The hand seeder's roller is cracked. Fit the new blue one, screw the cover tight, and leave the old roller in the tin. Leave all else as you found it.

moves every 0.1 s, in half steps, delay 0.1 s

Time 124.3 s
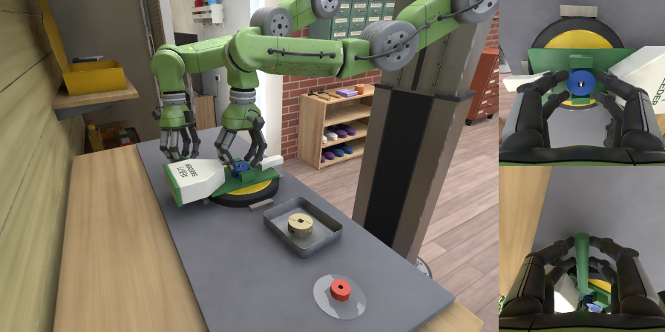C528 R453590425503598480549515586017t518484646i518517646m482517646r482484646e519510472 L494584408492600496411491455038t519528646i518473646m482473646r482528646e577520416

L551480397503476497500t500501500
L559498381503466497500r500501500
L560500377503458497500
L560500379505454497500
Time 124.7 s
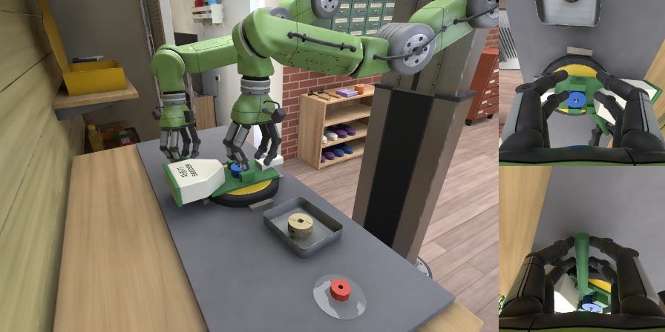C528 R453590425503598480549516586017t518484646i518517646m482517646r482484646e519510472 L502575393493600497417492445041t519528646i518471646m482472646r482528646e583521409

L559502381505454497500
L559500381502456499500
L559500381501456496500
L559500381501454496500
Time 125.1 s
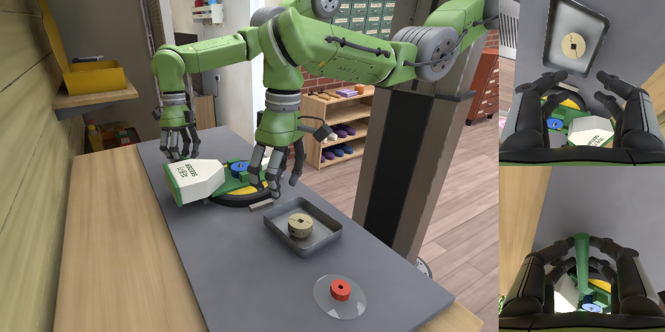C528 R453590425503598480549516586017t518484646i518517646m482517646r482484646e519510472 L515576365495600499441496419042t519529646i518471646m482472646r482529646e588522399

L559502383501454496500
L559506383503454497500
L555510388500456498500
L549526405500460498500
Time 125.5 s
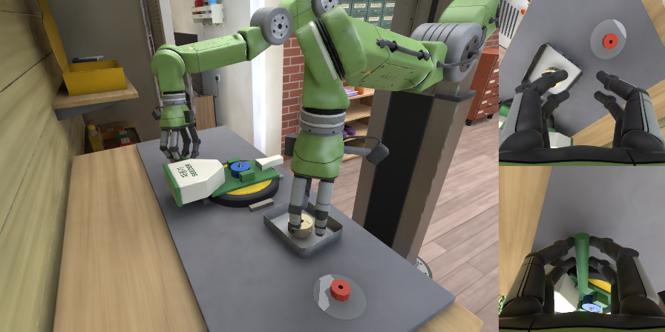C528 R453590425503598480549516586017t518484646i518517646m482517646r482484646e519510472 L526576344498600499466499406042t519529646i518471646m482472646r482529646e590520388

L536540431500468498500
L522540462499478498500
L510530486498486500500
L504516501
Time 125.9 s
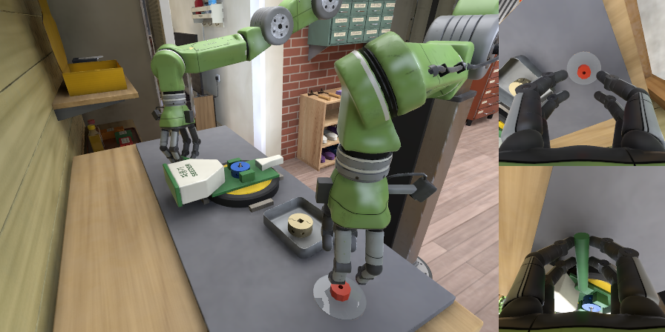C528 R453590425503598481549515586017t518484646i518517646m482517646r482484646e519510472 L535584325500600501493501400042t519529646i518471646m482472646r482529646e591518379

hold
hold
hold
L502510500t500497500i500504500m500503500r500497500
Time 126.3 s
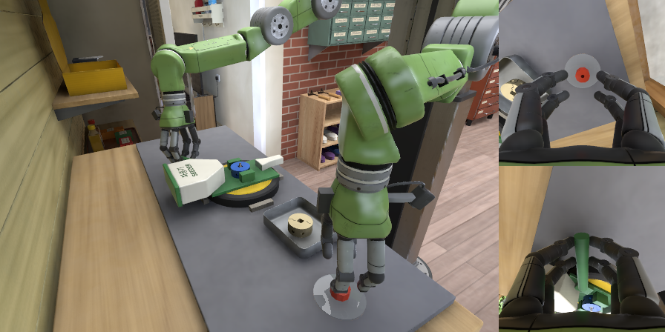C528 R453590425503598481549516586017t518484646i518517646m482517646r482484646e519510472 L535586325500600500496500400042t519529646i518471646m482472646r482529646e591518379

L502524500t500491500i500509500m500508500r500491500
L504536501t500498500i500503500m500503500r500497500
L504540501t500494499i500510498m500510498r500490498
L504536501498500500500t500497500i500503500m500502500r500497500
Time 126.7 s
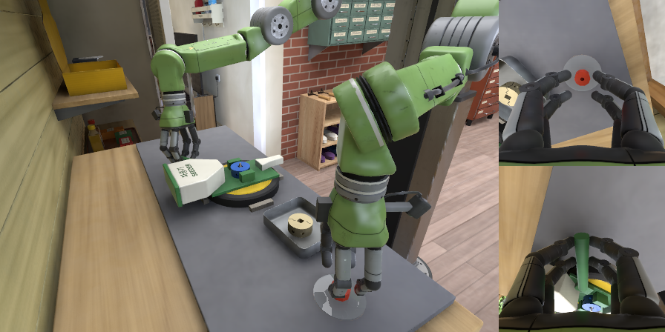C528 R453590425503598481549515586017t518484646i518517646m482517646r482484646e519510472 L535590325500600500496500400030t519523646i518477647m482477646r482524646e591518379

L503528503i500503501m500503501r500496501
L503514503i500502500m500501500r500499500
Lt500494498i500511497m500510497r500490497
Lt500499500i500502500m500501500r500498500
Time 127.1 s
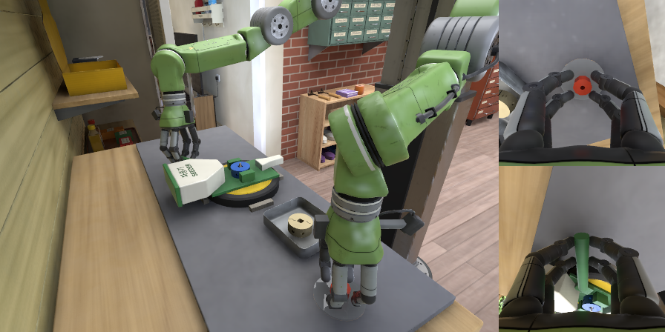C528 R453590425503598481549515586017t518484646i518517646m482517646r482484646e519510472 L535597325501600500496500400023t519520646i518481647m482480646r482520646e590518378

Lt500495499i500507498m500507499r500492498
Lt500501501i500499502m500498502r500502502
Lt500497501i500502501m500502501r500498501
L504498501t500498501i500502501m500502501r500499501
Lt500496501i500504501r500496501
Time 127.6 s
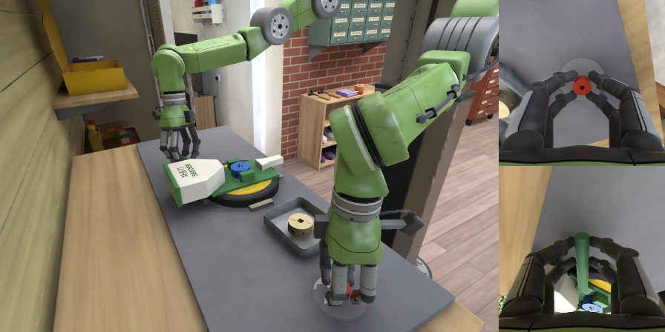C528 R453590425503598481549515586017t518484646i518517646m482517646r482484646e519510472 L535597325500600499496499400013t519516646i518487646m482485646r482514646e590518378

Lt500495500i500505500m500504500r500496500
Lt500495500i500505500m500504500r500495500
Lt500495500i500506500m500500501r500494500
Lt500500499i500506500m500499500
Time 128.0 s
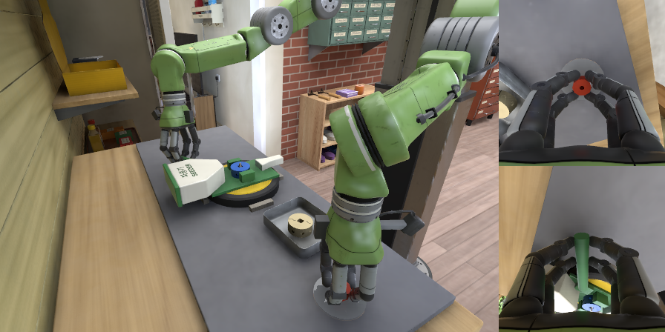C528 R453590425503598481549515586017t518484646i518517646m482517646r482484646e519510472 L535597325500600499496499400005t519511647i518490647m482488647r482511647e590518378

L504496501t500501499i500506499r500493499
L503486503t500496498i500507496m500506498r500494497
L504470501t500491498i500511494m500512496r500489495
L502442500500498500500t500491497i500511494r500489494
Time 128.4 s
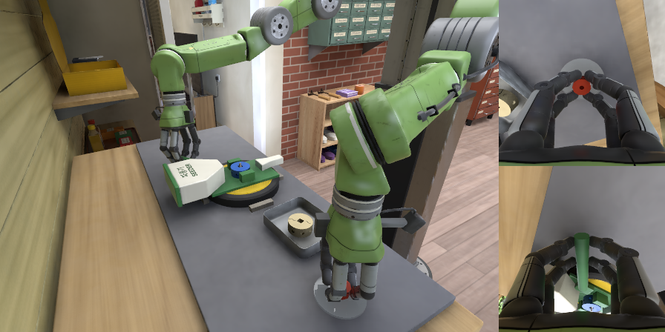C528 R453590425503598481549515586017t518484646i518517646m482517646r482484646e519510472 L535595325500600499496499400001t519510646i518492647m482488647r482509648e590519378

L501418504500490500500r500490495
L495402521500466500500i500511495m500509496r500489495
L485402544500442500500t499494498i500512495m500510496r500488495
L469426573502426500500t499493497i500514494m500511495r500487494
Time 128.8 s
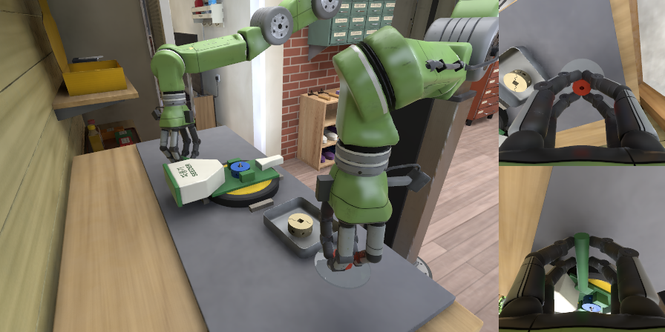C528 R453590425503598481549515586017t518484646i518517646m482517646r482484646e519510472 L534579327500600499511499401000t519507646i518493647m482491646r482508647e591519380

L456456600502422500500t499492497m500512495r500486494
L447478617502418499500i500514493
Ri501487495m501487495r501513495 L445488620502418499500
L445494620502418500500
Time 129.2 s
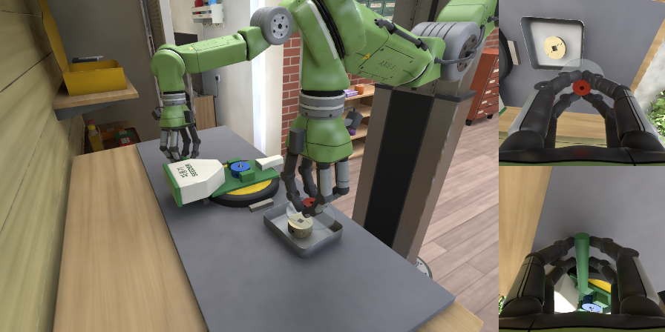C528 R453590425503598481549515586017t518484646i518517646m482517646r482484646e519510472 L526571344500600499556499417000t519506646i518493647m482492646r482508647e589520389

L447496621502418500500
L447496621502418500500
L447494619502418500500
L447494621501418502500
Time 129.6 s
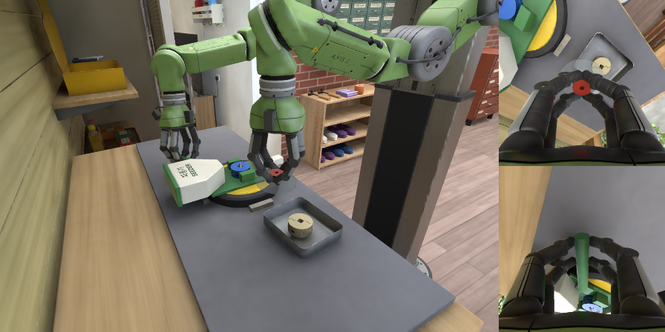C528 R453590425503598481549515586017t518484646i518517646m482517646r482484646e519510472 L512570371500600499595499469000t519506646i518494646m482492646r482508647e584522399

L448494621501418502500
L449494617501418502500
L448496613501422502500
L457514594502442500500
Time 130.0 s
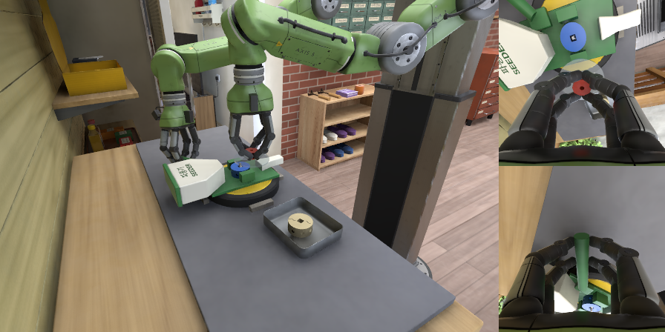C528 R453590425503598480549516586017t518484646i518517646m482517646r482484646e519510472 L500569396500600500597500526000t519506646i518494646m482492646r482508647e577520409

L470530571502466500500
L486536540501486502500
L498530514
L504518501
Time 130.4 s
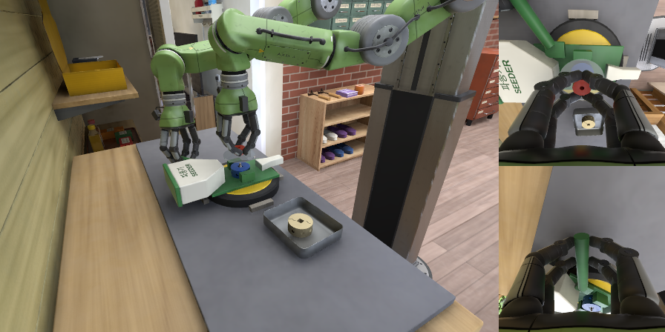C528 R453590425503598480549516586017t518484646i518517646m482517646r482484646e519510472 L494575409500600500589500546000t519506646i518494646m482492646r482508647e571517415

Lt500494497i500512495m500509496r500488495
Lt500495498i500510496m500507497r500490496
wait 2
Lt499495498m500508497
L505496497
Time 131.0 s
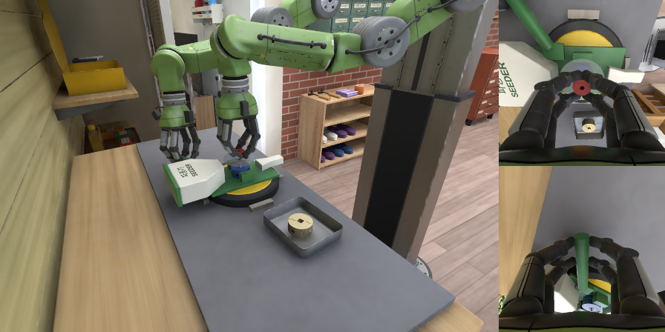C528 R453590425503598480549516586017t518484646i518517646m482517646r482484646e519510472 L494577409500600500589500546000t519506646i518493647m482492646r482508647e571518415

hold
hold
hold
L506502500
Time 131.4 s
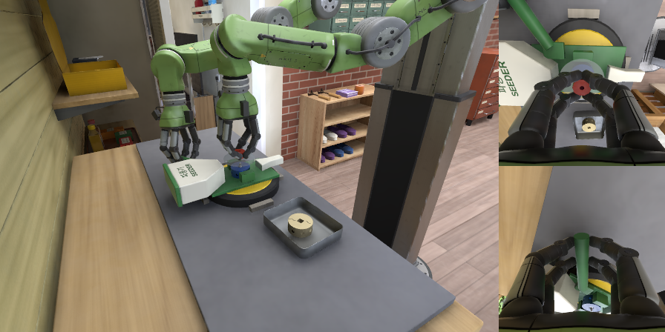C528 R453590425503598480549516586017t518484646i518517646m482517646r482484646e519510472 L494577408500600500589500546000t519506646i518493647m482492646r482508647e572518415

L506508500
L506512501
L504512501
L504512501
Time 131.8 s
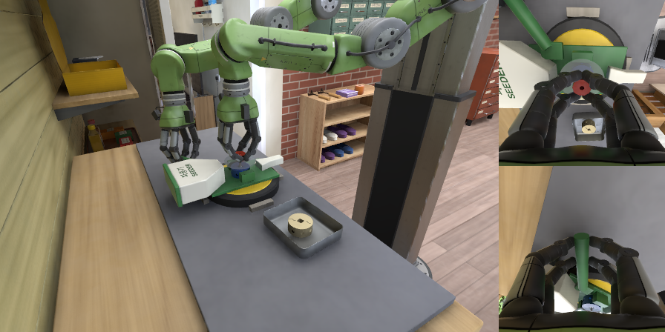C528 R453590425503598480549516586017t518484646i518517646m482517646r482484646e519510472 L494579408500600500589500546000t519506646i518493647m482492646r482508647e572518415

L504510499500500500500
L504506499
Li500512495m500509496r500489495
Lt499494497i500513494m500510496r500487494
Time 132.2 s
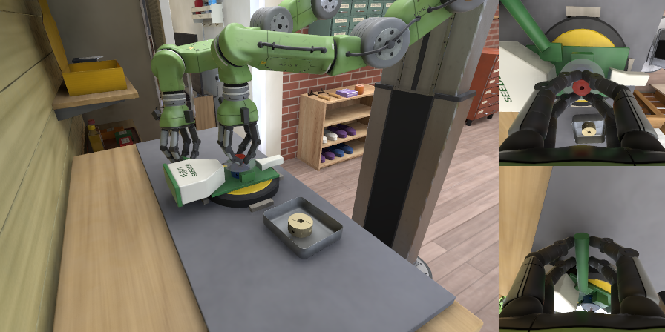C528 R453590425503598480549516586017t518484646i518517646m482517646r482484646e519510472 L494581408500600500589500546000t519506646i518494647m482492646r482508647e572518415

Lt499493497i500514494m500511495r500486494
L506500500500506500500t499492496i500515493m500512495r500486493
L506500500500546500500
L506500500500592500500
L504500499500616500500r500486494
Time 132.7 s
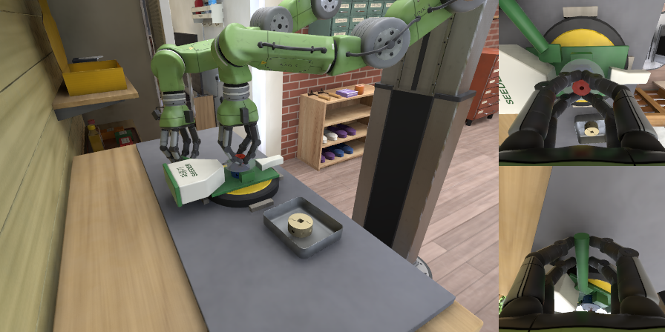C528 R453590425503598480549515586017t518484646i518517646m482517646r482484646e519510472 L494581408500600500594500535000t519505646i518494647m482492646r482508646e572518415

L504500499500620500500
L504500499500622500500
L506500500500622500500
L506500500500620500500
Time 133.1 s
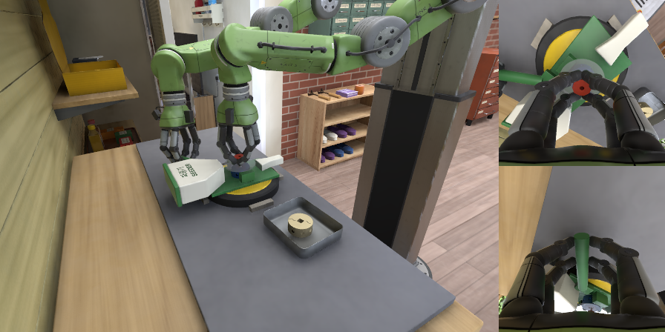C528 R453590425503598480549516586017t518484646i518517646m482517646r482484646e519510472 L494581408500600500589500454000t519505645i518494647m482493646r482508646e571517415

L504500499500622500500
L504500499500622500500
L504500499500622500500
L504500499500620500500
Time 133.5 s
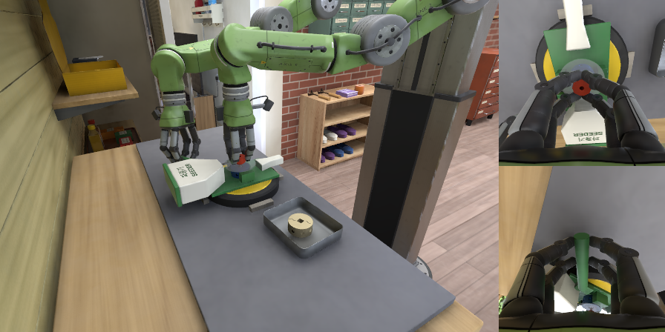C528 R453590425503598480549516586017t518484646i518517646m482517646r482484646e519510472 L494581408500600500523500403000t519505645i518494647m482493646r482507646e571517415

L504500499500620502500
L506500500500622502500
L506500500500622500500
L504500499500622500500
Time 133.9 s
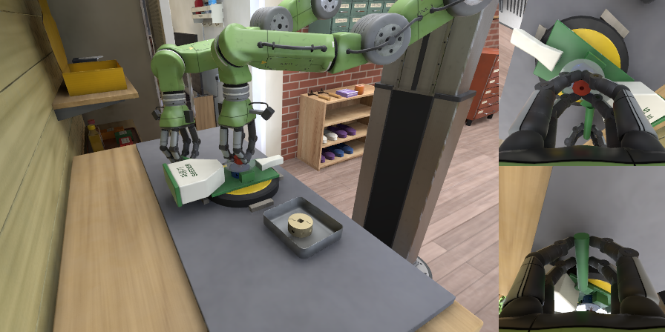C528 R453590425503598480549516586017t518484646i518517646m482517646r482484646e519510472 L494581408500600500442500419000t519505645i518494647m482493646r482508646e572516415

L504500499500622500500
L504500499500622500500
L504500499500622500500
L504500499500622502500
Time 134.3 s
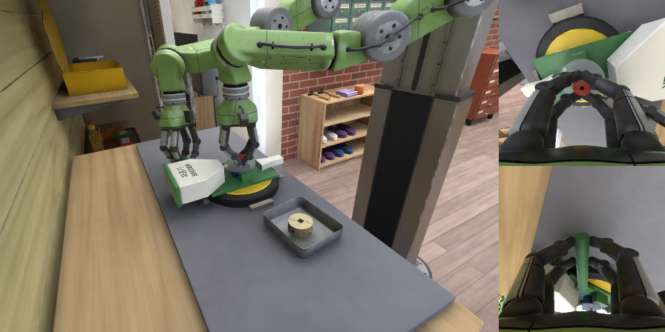C528 R453590425503598480549516586017t518484646i518517646m482517646r482484646e519510472 L494581408500600500400500491000t519505645i518494647m482493646r482508647e571515415

L506500500500620502500
L506500500500620500500
L504502499500622500500
L504500499500622500500
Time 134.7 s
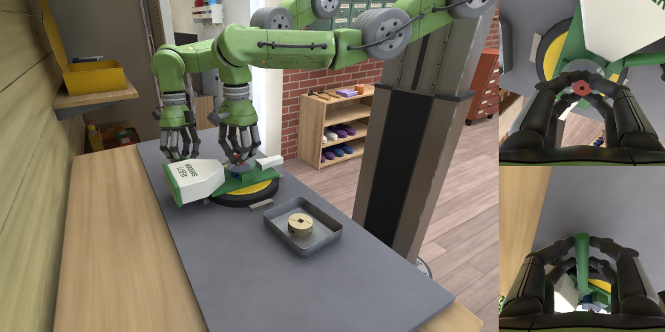C528 R453590425503598480549516586017t518484646i518517646m482517646r482484646e519510472 L494581408500600500421500561000t519505645i518494647m482493645r482508647e571514415

L506500500500620500500
L506502500500620500500
L506500500500614500500
L506500500500574500500
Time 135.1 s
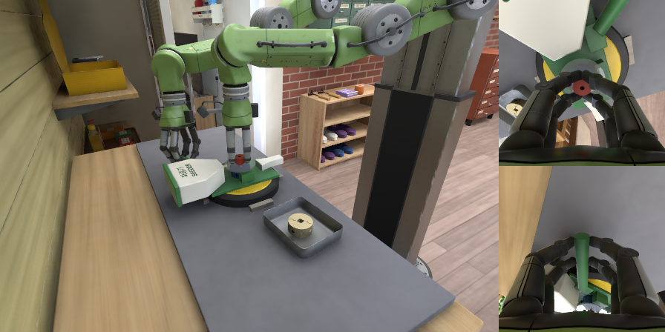C528 R453590425503598480549516586017t518484646i518517646m482517646r482484646e519510472 L494581408500600500495500600000t519505645i518494647m482493645r482508647e571512415

L506502500500530500500
hold
L506500500
Lt499493497i500514493
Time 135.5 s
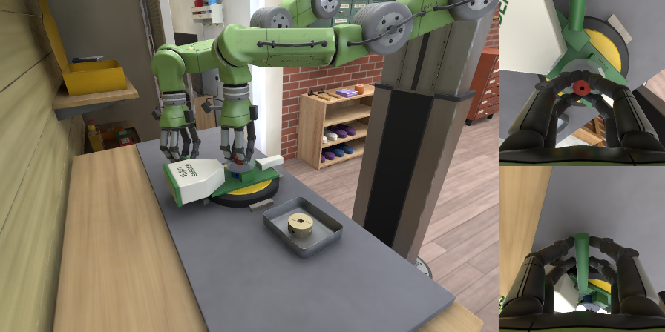C528 R453590425503598480549516586017t518484646i518517646m482517646r482484646e519510472 L494581408500600500538500593000t519505645i518494647m482493645r482507646e571511415

Lt499498498i500508496m500506497r500492496
L506498500t499506501i500497499m500496500r500502499
L506496500500500498500t499511501i500489500m500490501r500509500
L506496500502492499500t499512501i500489500m500490501r500510500
L504494499500450500500t499511501i500488501m500490502r500510501
L505494497500404500500t500504500i500491500m500493501r500505500
